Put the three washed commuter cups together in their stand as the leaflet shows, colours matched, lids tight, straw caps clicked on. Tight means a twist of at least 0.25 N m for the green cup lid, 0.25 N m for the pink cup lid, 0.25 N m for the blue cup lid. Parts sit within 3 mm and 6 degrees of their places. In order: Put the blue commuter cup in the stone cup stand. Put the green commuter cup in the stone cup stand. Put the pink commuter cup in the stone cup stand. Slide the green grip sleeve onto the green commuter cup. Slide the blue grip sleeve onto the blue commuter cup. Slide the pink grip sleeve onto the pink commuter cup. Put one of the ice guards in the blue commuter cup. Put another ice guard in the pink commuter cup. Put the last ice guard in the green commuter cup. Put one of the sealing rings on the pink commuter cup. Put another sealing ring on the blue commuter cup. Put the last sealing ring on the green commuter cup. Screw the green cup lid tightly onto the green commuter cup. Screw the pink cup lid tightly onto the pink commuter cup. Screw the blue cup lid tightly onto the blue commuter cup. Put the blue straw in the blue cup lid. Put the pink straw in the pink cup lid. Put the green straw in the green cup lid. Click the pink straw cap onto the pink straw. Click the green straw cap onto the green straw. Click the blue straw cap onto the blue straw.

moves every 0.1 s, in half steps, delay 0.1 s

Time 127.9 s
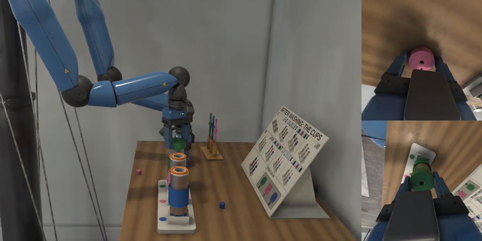C515 R497603546500600500581500559059e422553521 L503643607500600500522500402063e429557613

hold
hold
L500498500
L501486499
L501472499
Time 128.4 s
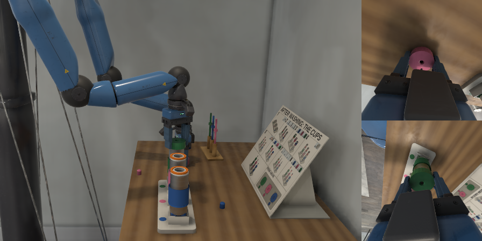C515 R497603546500600500581500559059e422553521 L504642607500600500522500402059e428557614

L499462499
L497460500
L500474500
hold
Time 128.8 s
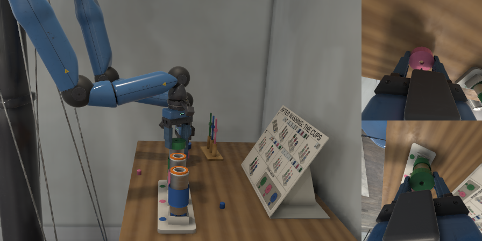C515 R497603546500600500581500559059e422553521 L503635607500600500522500402059e426558614

hold
hold
hold
R500502500500544500500
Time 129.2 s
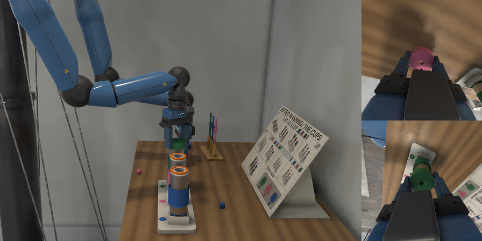C515 R497603546500600500581500559059e422553521 L503635607500600500522500402059e426558614

R500502500500588500500
R500502500500604497500
R500502500500606497500
R500502500501606499500
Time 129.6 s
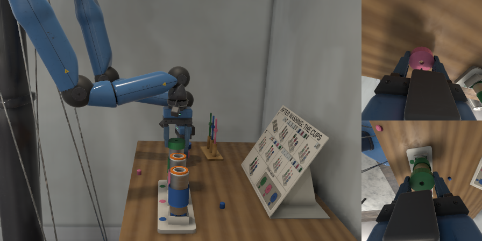C515 R497603546500600499600500490059e422553521 L503635607500600500522500402059e426558614

R500502500500604500500
R500502500500604500500
R500502500501606499500
R500502500500606497500
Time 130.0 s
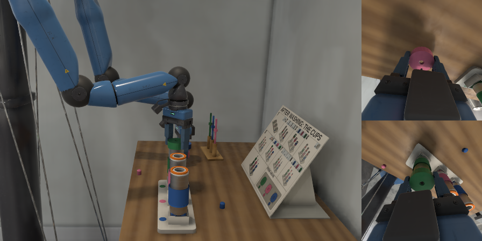C515 R497603546500600500562499422059e422553521 L504635607500600500522500402059e426558614

R500502500500604500500
R500502500500604500500
R500504500501604499500
R500504500501604499500
